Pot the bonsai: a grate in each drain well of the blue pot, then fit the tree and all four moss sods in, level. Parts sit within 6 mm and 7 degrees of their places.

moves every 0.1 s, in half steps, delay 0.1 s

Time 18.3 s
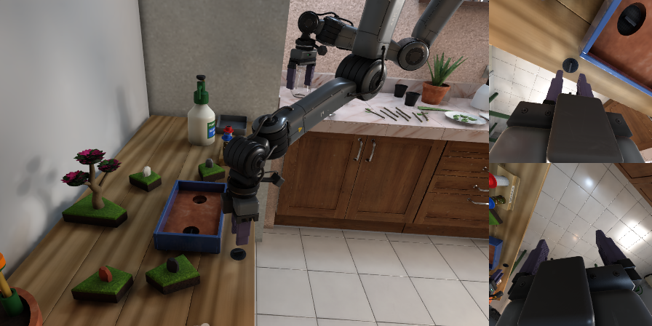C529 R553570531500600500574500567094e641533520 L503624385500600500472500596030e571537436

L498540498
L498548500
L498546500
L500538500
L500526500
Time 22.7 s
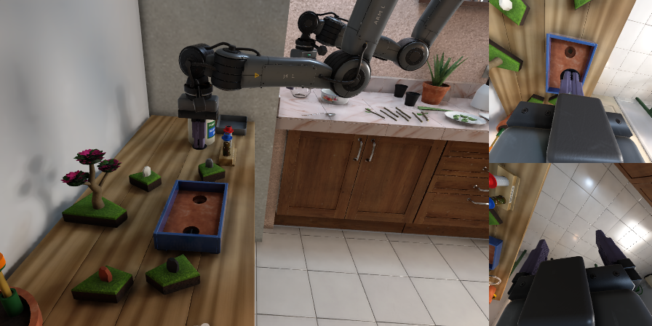C529 R553570531500600500574500567094e641534520 L473589432500600500600500498003e562537437

R500540500e500540500 L500540498e500540500
R500550500e502542500 L500550500e500542498
R500552500e502542500 L500552500e500540496
R500546500e502540498 L500546500e500540498
R500540500e500540498 L500540500e500540500
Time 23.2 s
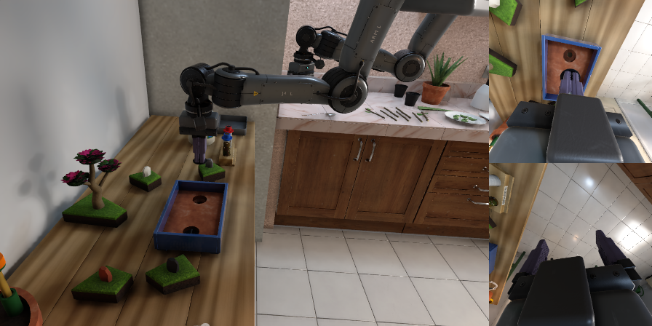C529 R553582531500600500574500567094e641544520 L473601432500600500600500498003e562547436

R500540500e500540500 L498538500e500540500
R500538500e500540500 L500536500e500540500
R500538500e500540500 L500538500e502540500
R500538500e500540500 L500540500e500540500
R500538500e500540500 L500538500e500540500
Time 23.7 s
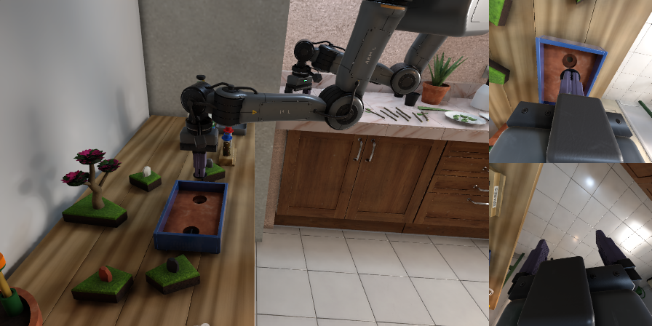C529 R553593531500600500574500567094e641555520 L473612432500600500600500498003e562558436

R500540500e500540500 L500540500e500540500
R500540500e500540500 L500540500e500540500
R500538500e500540500 L500538500e500540500
R500538500e500540500 L500538500e500540502
R500534500e500540502 L500534500e500540504
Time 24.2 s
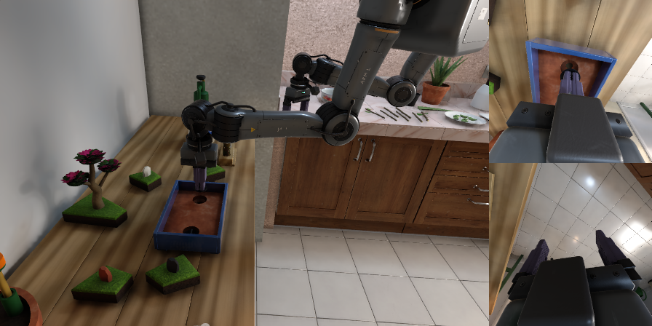C529 R553604531500600500574500567094e641566520 L473623432500600500600500498003e562569436

R500524500e498536502 L500524500e499536506
R500510500e498520500 L500510500e500520504
hold
hold
hold
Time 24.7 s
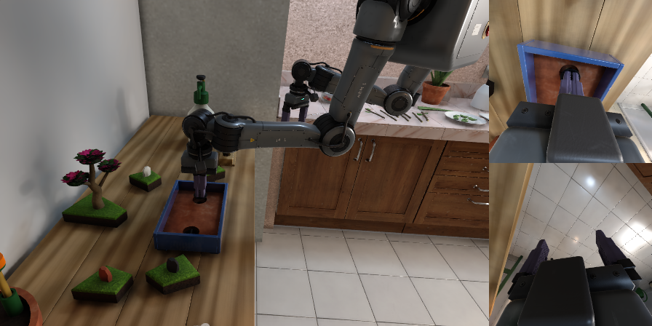C529 R553609531500600500574500567094e641573520 L473628432500600500600500498003e562576437

L500502500
hold
L498504500
L498510500
L498512500
L498512500
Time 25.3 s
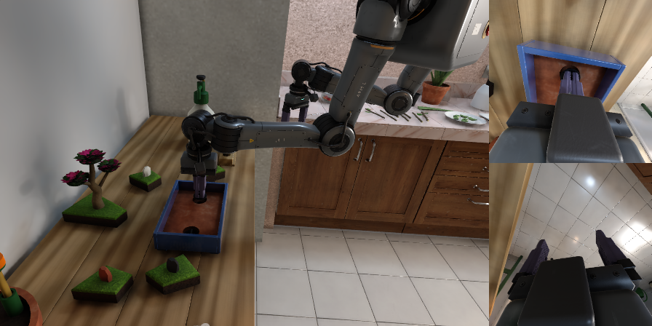C529 R553610531500600500574500567094e641573520 L473629432500600500600500498003e562576437

L500512500
L502512500
L502512500
L500512500
L500512500
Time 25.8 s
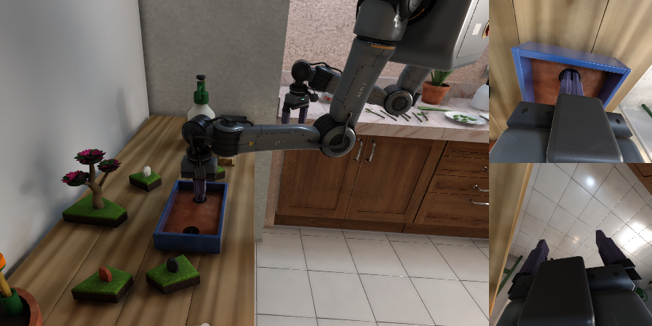C529 R553610531500600500574500567094e641573520 L473632432500600500600500498003e562576435

L500510500
L500510500
L500508500
hold
hold
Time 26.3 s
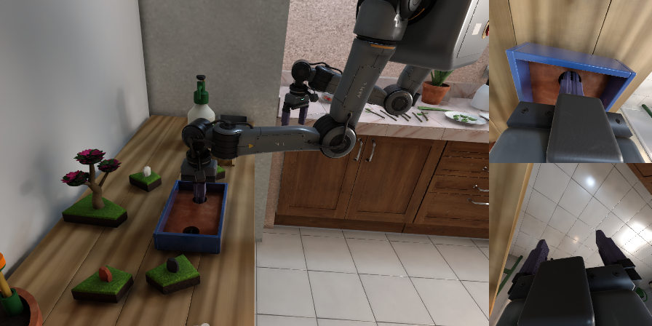C529 R553610531500600500574500567094e641573520 L473634432500600500600500498003e562576434

L500500500
hold
hold
hold
L500500500500500500510
L500500500500500500507
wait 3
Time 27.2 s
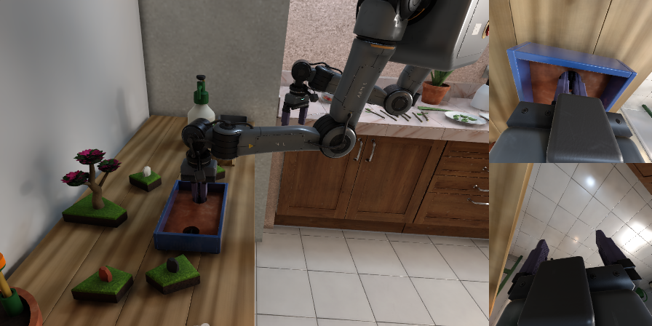C529 R553610531500600500574500567094e641573520 L473634432500600500600500498012e562576434

L502500500500500500496
hold
L500500500500500500503
hold
hold
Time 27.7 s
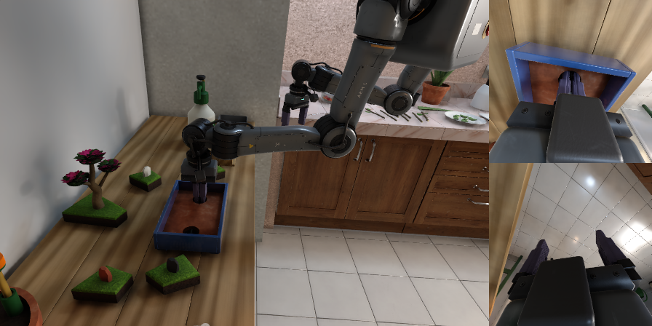C529 R553610531500600500574500567094e641573520 L473634432500600500600500498007e562576434

hold
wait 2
L500478500
L500454504500506502521
L499434520500522502500
L502426534500542500500
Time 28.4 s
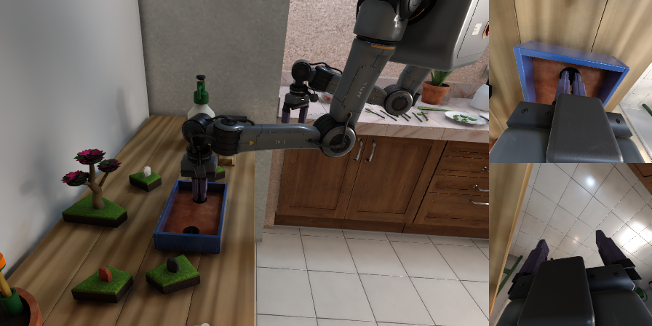C529 R553610531500600500574500567094e641573520 L473629432499600500600501496010e562576436

L503434553500556500500
L504450565498566500500
L505464571498570500500
L505472575500572498500
L504476577500572498500
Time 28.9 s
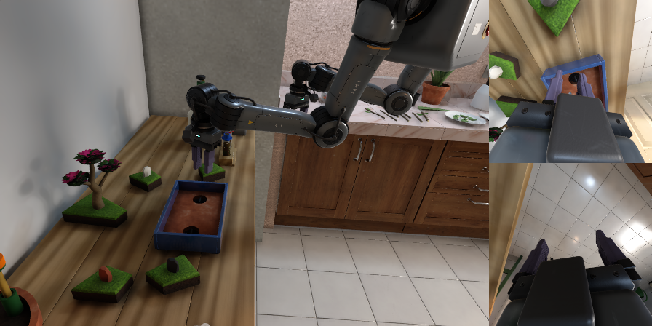C529 R553610531500600500574500567094e641573520 L474613447499600500584501445031e560575448

L504480577500572500500
L504486577500572500500
L505492575500570498500
L504506565500560498500
L503522553502546500500
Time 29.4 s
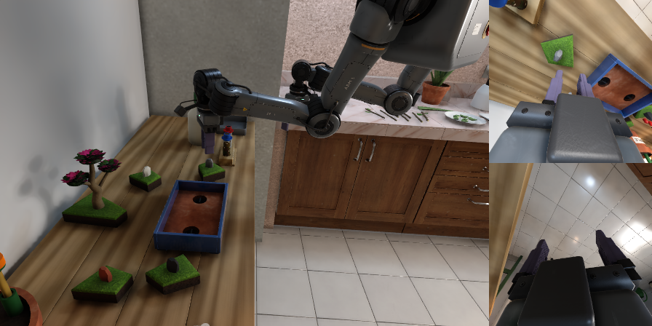C529 R553610531500600500574500567094e641573520 L475608468500600500529500404031e557572458

L502538529502526500500
L501544508500510500500
L500528500
hold
hold
